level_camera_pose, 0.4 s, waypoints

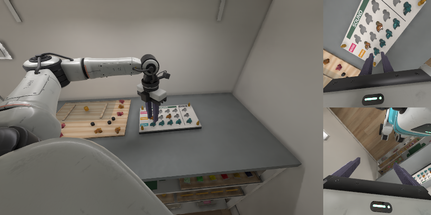R 321 102 -81, 0 100 0, -73 0 68, 128. L -43 412 430, 0 100 0, 76 0 -65, 29. Base. Head 43 39. Camera 485, 0 63 78, 100 0 0
R580525230500600500427500568128 L489603358500600500576500435029 B500500500 E500500

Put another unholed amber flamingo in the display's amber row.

R580526230 L463602355500600500560500420033
